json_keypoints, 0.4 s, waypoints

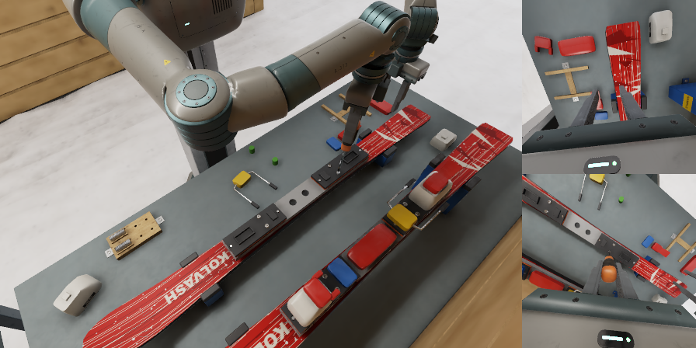R 565 102 269, 0 0 -100, -41 91 0, 29. L 489 403 144, 0 0 -100, 100 0 0, 50. Base. Camera 833 -361 801, -48 33 -81, 62 78 -4
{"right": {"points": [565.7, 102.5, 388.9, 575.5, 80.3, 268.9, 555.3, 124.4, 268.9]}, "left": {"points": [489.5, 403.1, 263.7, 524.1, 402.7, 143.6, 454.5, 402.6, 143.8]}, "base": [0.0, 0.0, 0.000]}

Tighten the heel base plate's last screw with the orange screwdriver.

{"right": {"points": [564.2, 104.5, 389.7, 573.9, 103.3, 269.7, 554.0, 104.5, 269.7]}, "left": {"points": [489.3, 403.1, 263.6, 523.8, 402.7, 143.5, 454.2, 402.6, 143.7]}}
